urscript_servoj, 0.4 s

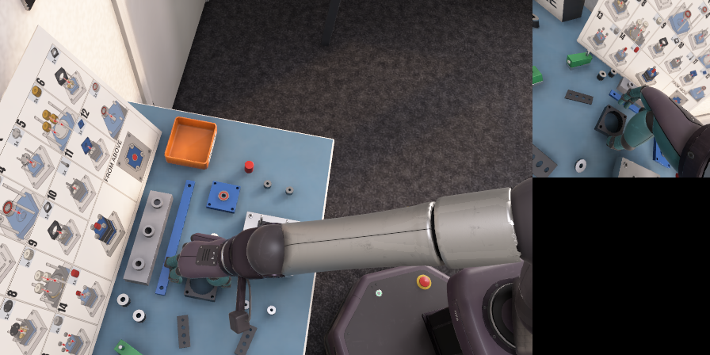R joints 24 31 4 96 -13 15 15, 600 -200 44, 1 0 -100, 91 -42 1, 68, tips 15 5 125, 24 88 126, 6 88 125, -10 40 66, -21 39 59. Torso joints 610. Base. Camera 584 14 925, -15 -40 -91, -97 24 6
servoj([0.4209, 0.5456, 0.0638, 1.6816, -0.2323, 0.2698, 0.2588])
rq_move(74)
set_thumb([0.015, 0.005, 0.125])
set_index([0.024, 0.088, 0.126])
set_middle([0.006, 0.088, 0.125])
set_ring([-0.010, 0.040, 0.066])
set_little([-0.021, 0.039, 0.059])
set_torso([0.610])
set_base([0.000, 0.000, 0.0000])

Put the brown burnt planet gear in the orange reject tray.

servoj([0.4291, 0.5286, 0.0746, 1.6727, -0.2266, 0.2974, 0.2493])
set_thumb([0.015, 0.004, 0.125])
set_index([0.024, 0.089, 0.126])
set_middle([0.006, 0.089, 0.125])
